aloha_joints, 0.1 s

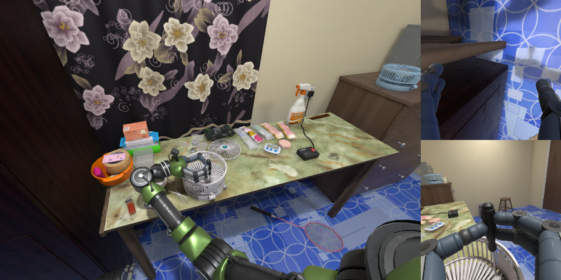R joints -32 33 78 -98 -102 154, 549 -154 890, -38 -92 7, -93 38 2, 7, tips 0 -12 128, 12 12 130, -12 11 131. L joints -1 -15 105 0 -100 -1, 413 217 439, 50 -1 -87, -86 2 -50, 126, tips 0 75 145, 12 -74 147, -12 -74 147. Torso joints 335. Camera 116 -24 1354, 76 -23 -61, -29 -96 0
[-0.015, -0.265, 1.840, -0.005, -1.745, -0.010, 1.00, 0.000, 0.075, 0.145, 0.012, -0.074, 0.147, -0.012, -0.074, 0.147, -0.551, 0.584, 1.366, -1.703, -1.775, 2.687, 0.05, 0.000, -0.012, 0.128, 0.012, 0.012, 0.130, -0.012, 0.011, 0.131, 0.335]

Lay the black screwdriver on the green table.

[-0.014, -0.266, 1.841, -0.005, -1.745, -0.011, 1.00, 0.000, 0.075, 0.145, 0.012, -0.074, 0.147, -0.012, -0.074, 0.147, -0.506, 0.682, 1.198, -1.731, -1.924, 2.743, 0.00, 0.000, -0.002, 0.123, 0.012, -0.003, 0.119, -0.012, -0.001, 0.123, 0.335]
